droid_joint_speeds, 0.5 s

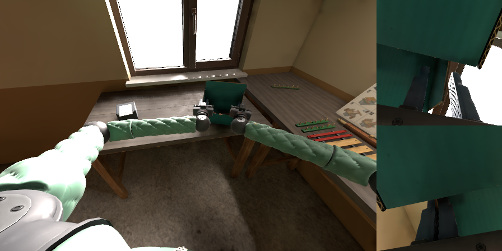R joints 65 35 -86 103 -24 -68 99, 920 -69 128, 100 2 -1, -1 100 5, 2. L joints 56 40 -76 110 -28 -75 92, 880 148 129, 99 15 -1, -15 99 -4, 27. Torso joints 592. Base. Head 17 42. Camera 144 25 607, 70 22 -68, 29 -96 0

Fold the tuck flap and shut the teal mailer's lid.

[0.00, 0.00, 0.00, 0.00, 0.00, 0.00, 0.00, 1.00, 0.54, 0.50, -0.22, 0.34, 1.38, 0.58, -1.19, 0.64, -0.001, 0.000, 0.000, -0.001, 0.00, 0.00]
